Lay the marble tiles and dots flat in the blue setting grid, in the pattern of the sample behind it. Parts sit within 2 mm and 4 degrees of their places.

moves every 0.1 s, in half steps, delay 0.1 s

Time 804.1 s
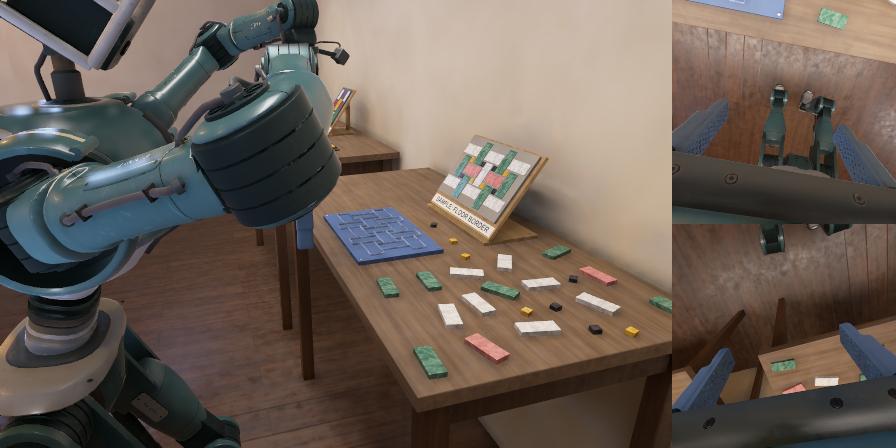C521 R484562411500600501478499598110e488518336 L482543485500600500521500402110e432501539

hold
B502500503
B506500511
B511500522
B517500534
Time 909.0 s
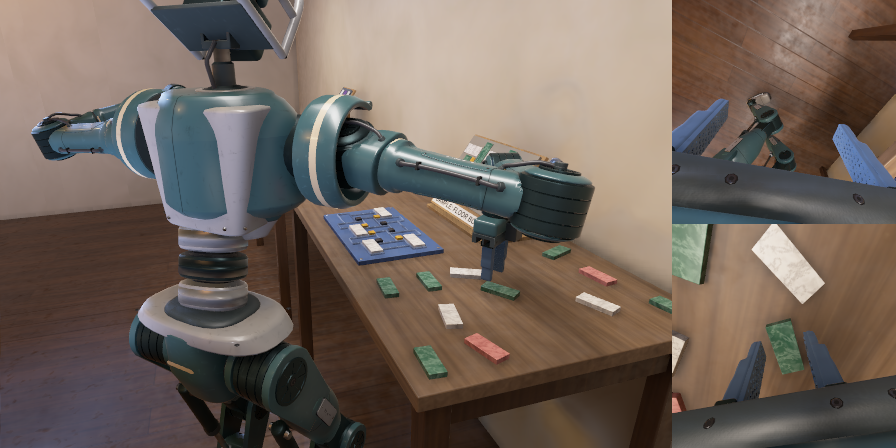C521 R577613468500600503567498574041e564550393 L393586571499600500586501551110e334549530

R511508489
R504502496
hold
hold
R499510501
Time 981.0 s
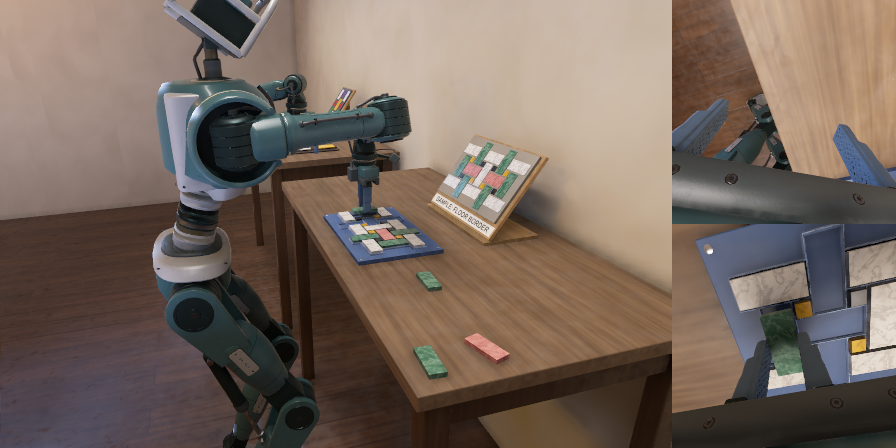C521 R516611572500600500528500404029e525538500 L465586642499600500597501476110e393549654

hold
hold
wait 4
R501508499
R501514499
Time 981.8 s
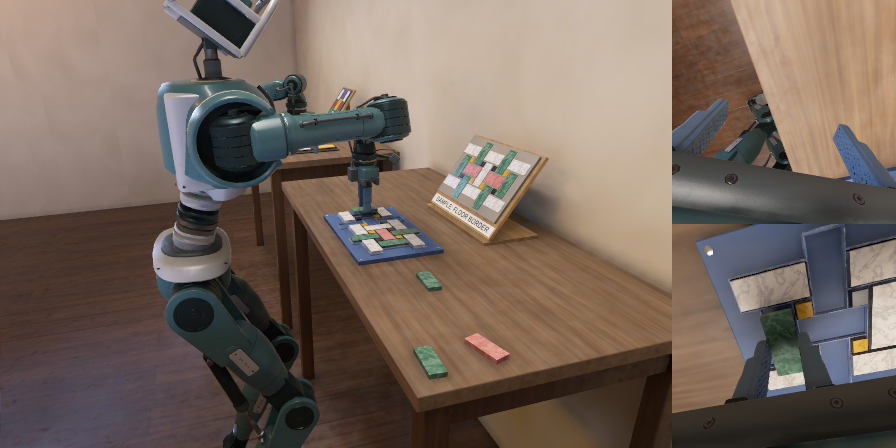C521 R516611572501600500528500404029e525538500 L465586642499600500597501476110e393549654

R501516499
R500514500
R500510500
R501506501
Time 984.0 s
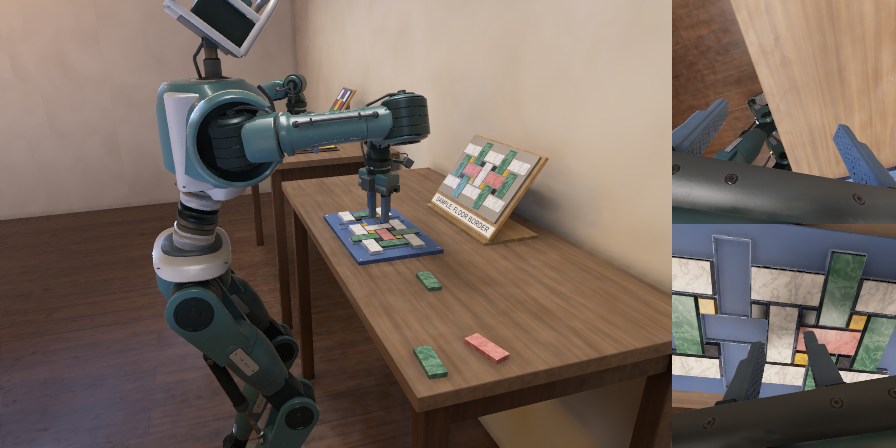C521 R525609540501600501563500422041e530533467 L465586642500600500597501476110e393548654

R531502392499464501500
R531500392500464500500e476492395
R531500392500464500500
R530500393497466500500
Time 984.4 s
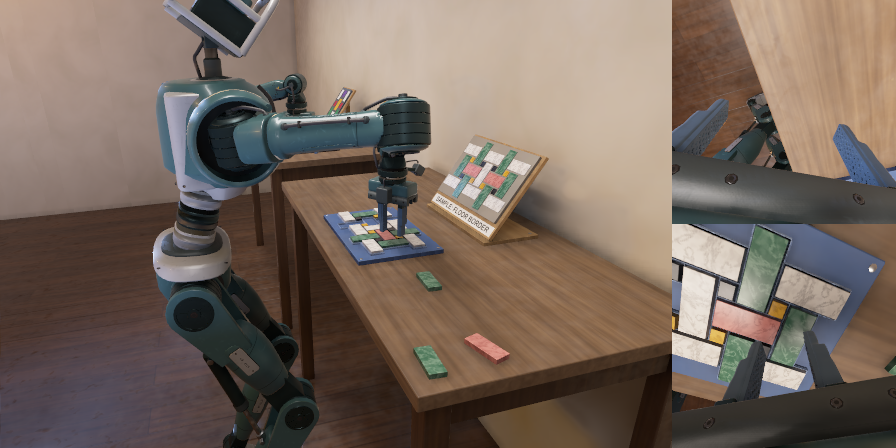C521 R532609517501600502581500441041e525533445 L465586642500600500597501476110e393548654

R530502393497464500500
R531500392500464500500
R531500392500464500500
R530500393497466500500
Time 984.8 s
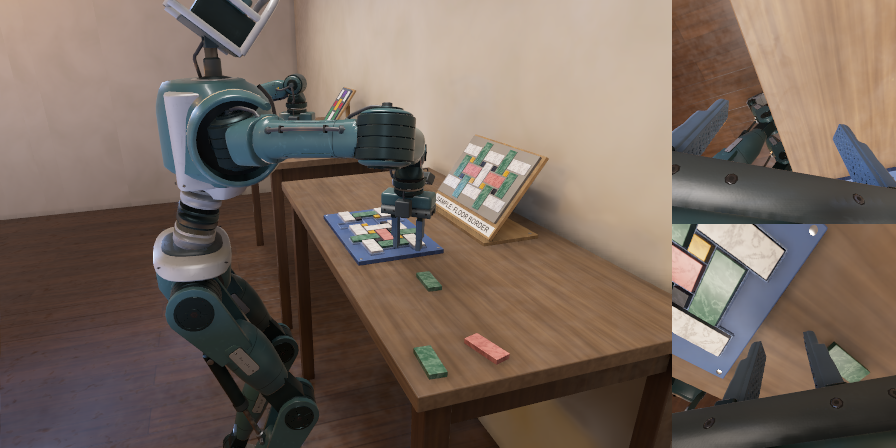C521 R538609495501600502593500463041e514535425 L465586642499600500597501476110e393548654

R529500392497464500500e443504435
R529500392499464501500
R530500393499464501500
R531500392499464501500
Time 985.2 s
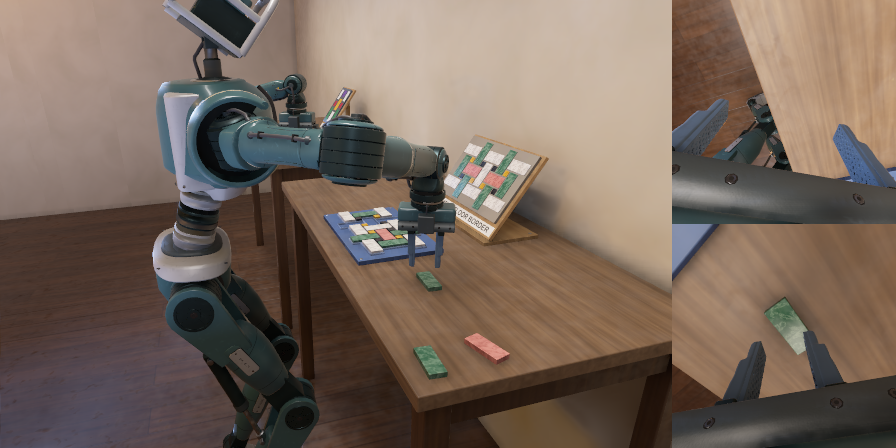C521 R544609472501600502599499488041e501536412 L465586642500600500597501476110e393549654

R530500393499464499500
R529500392499464499500
R529500392500464500500
R530502393499464501500
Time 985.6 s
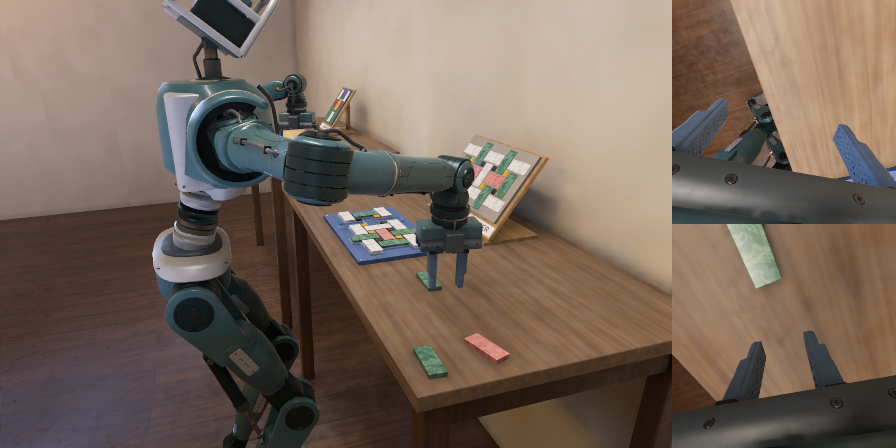C521 R551609449502600502599498514041e491540404 L465586642500600500597501476110e393549654

R530504393499464501500
R529506394500464500500
R527510404500464500500
R524516416499464499500e497498500
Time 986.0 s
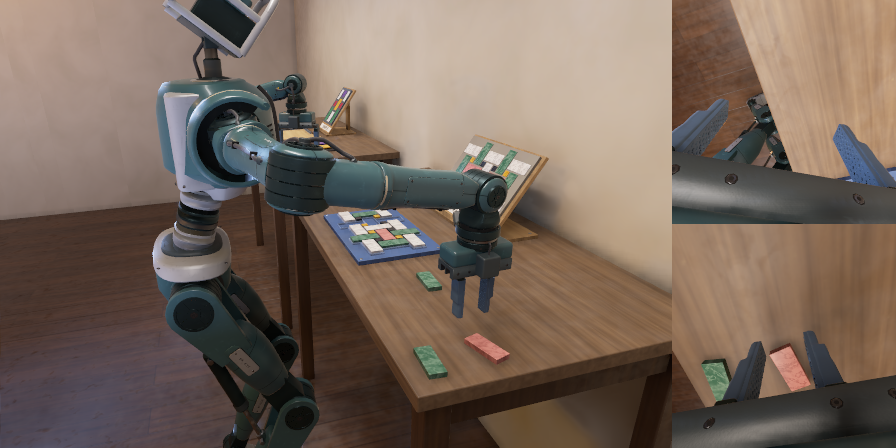C521 R557610427501600502592498538041e487541402 L465586642500600500597501476110e393549654

R517516442499472499500e503496503
R509514466500480500500
R504508485
R501502496499496499500
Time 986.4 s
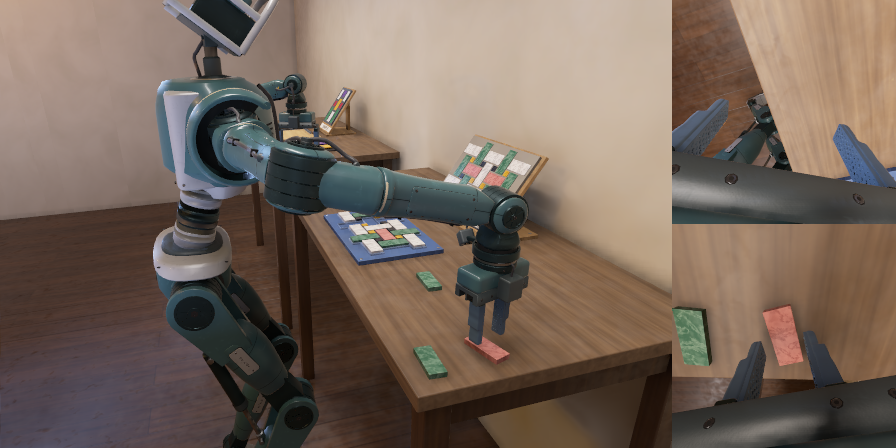C521 R560613419501600502585498552041e487541402 L465586642499600500597501476110e393548654

hold
hold
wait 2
R500510500
R501518501
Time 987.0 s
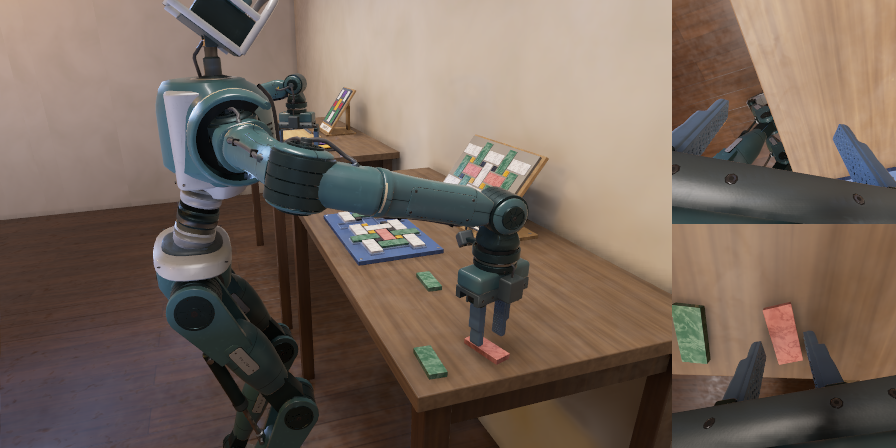C521 R560613419502600501585497553041e487541402 L465586642499600500597501476110e393548654

R501522501
R501518501501500501500
R500512500
R500508500
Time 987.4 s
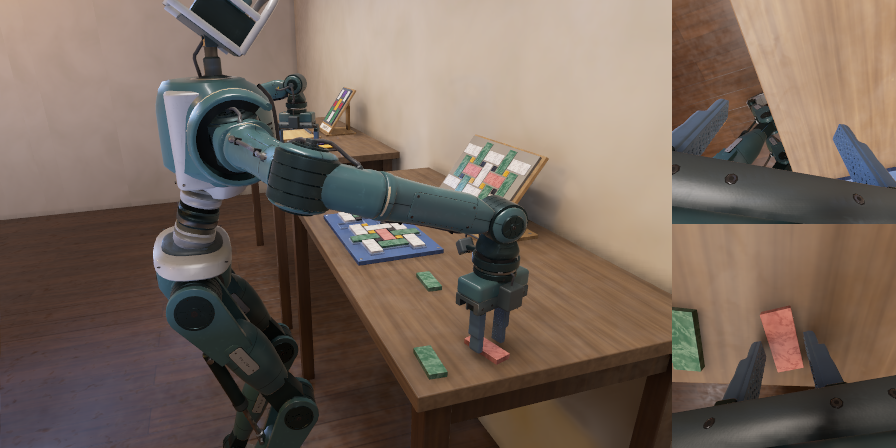C521 R560617419502600502585498552041e488541403 L465586642499600500597501476110e393548654

hold
hold
R500500500500500500460
hold
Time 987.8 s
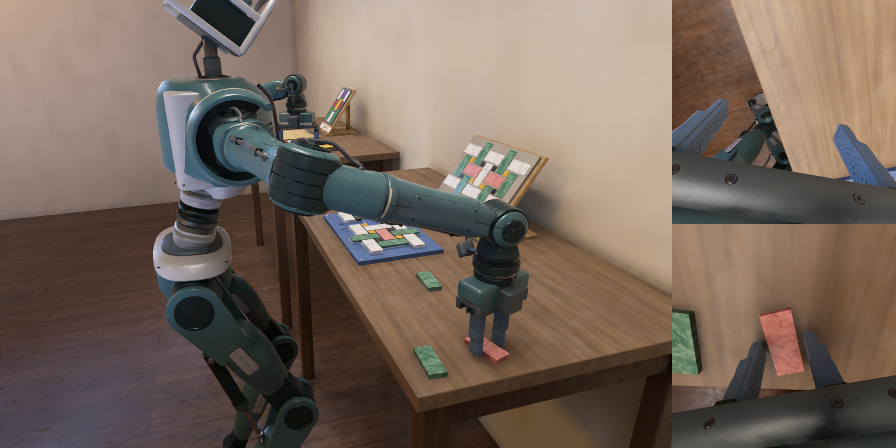C521 R560618419502600502585498552040e488541403 L465586642499600500597501476110e393548654

hold
hold
hold
hold
R500490500
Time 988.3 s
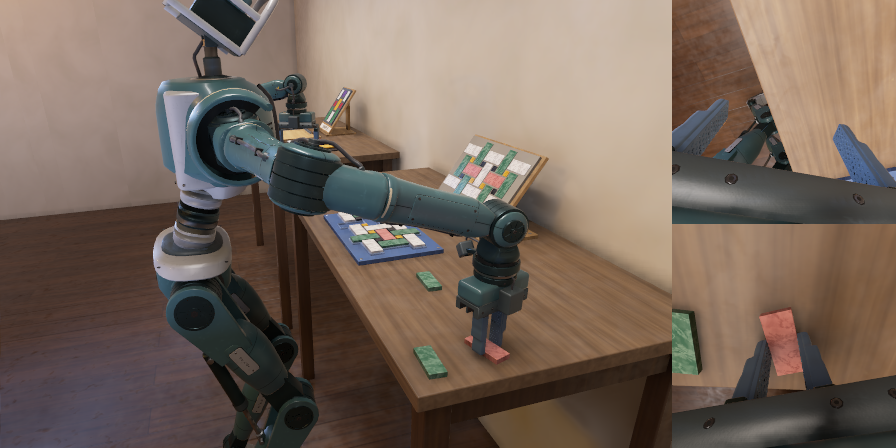C521 R560618419502600502585498552029e488541403 L465586642499600500597501476110e393548654

R499476504
R493464524499502499500
R486462549500504500500
R479470576500506500500
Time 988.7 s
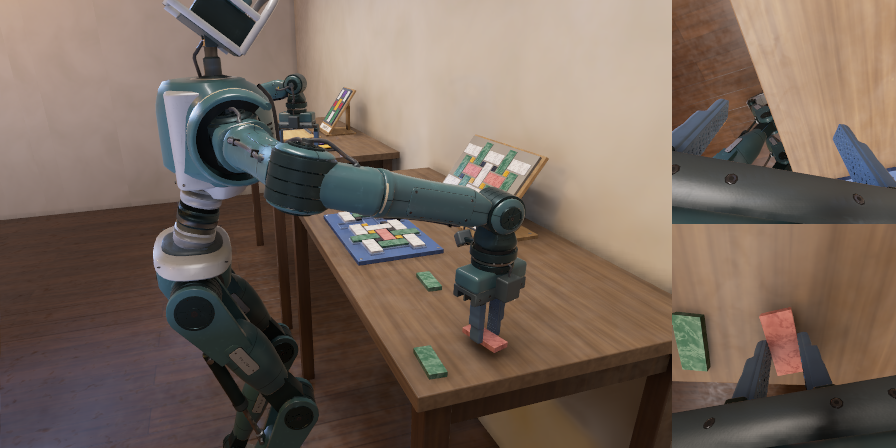C521 R558612424502600502586498551029e487541402 L465586642499600500597501476110e393548654

R476480596500506500500
R473490604500504500500
R470496607500506500500e525488515 Le501500501
R470498607500506500500
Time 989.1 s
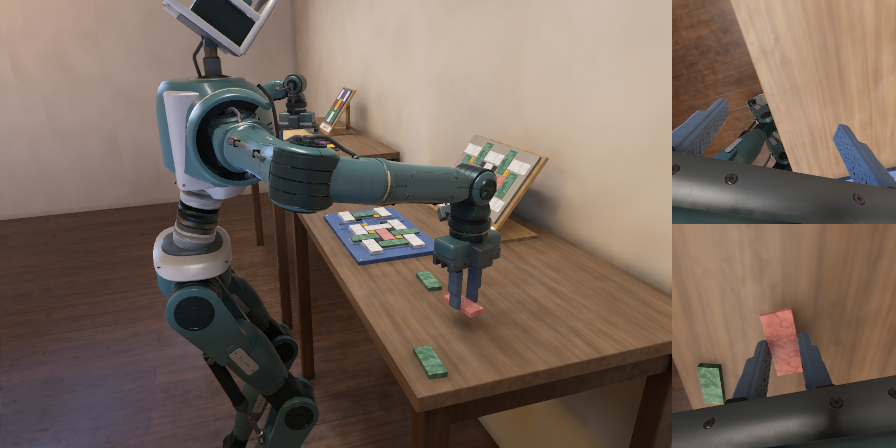C521 R552609445502600501588498548029e490540404 L465586642499600500597501476110e393548654

R470498607500506500500
R470500607501506501500
R471500606
R471500606500506500500
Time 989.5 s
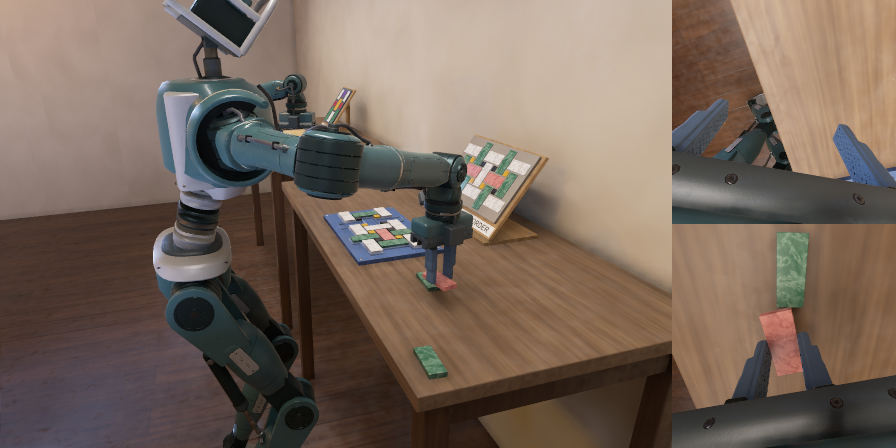C521 R546609467501600501590499544029e499537410 L465586642499600500597501476110e393548654

R470500607500506500500e559482552
R470500607500506500500e560484559
R470500607501506499500e558486566
R470500607503506500500e557490573
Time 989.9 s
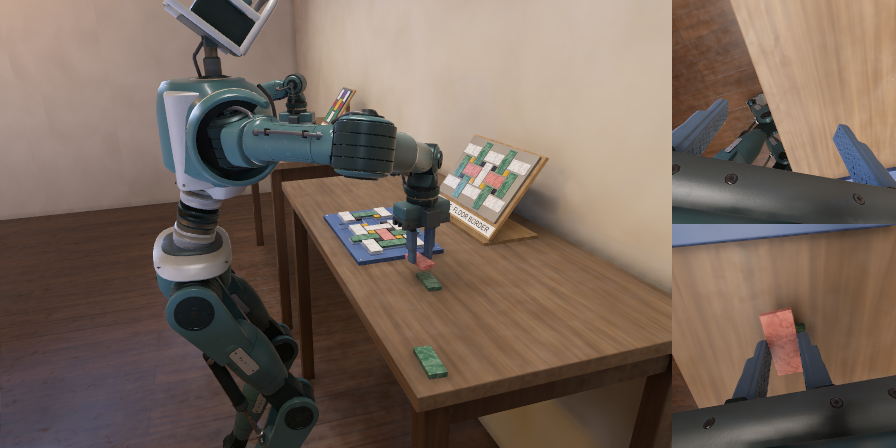C521 R539609490501600500591499540029e512534422 L465586642499600500597501476110e393548654

R471498606503506500500e552488577
R471500606
R470500607500504500500
R469498608500506500500
